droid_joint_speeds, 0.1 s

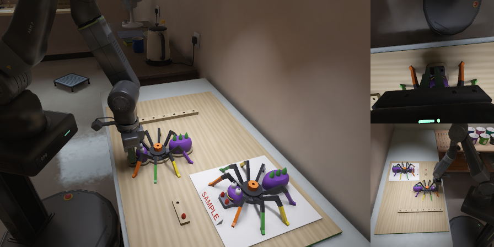R joints -10 46 111 0 23 -20, 437 3 842, 0 0 -100, -51 86 0, 10. Torso joints 504. Base. Camera 708 -548 1399, -14 81 -57, 98 19 2

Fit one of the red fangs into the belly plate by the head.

[-0.01, -0.04, 0.01, -0.01, 0.03, 0.02, 0.82, 0.000, 0.000, 0.000, 0.00]
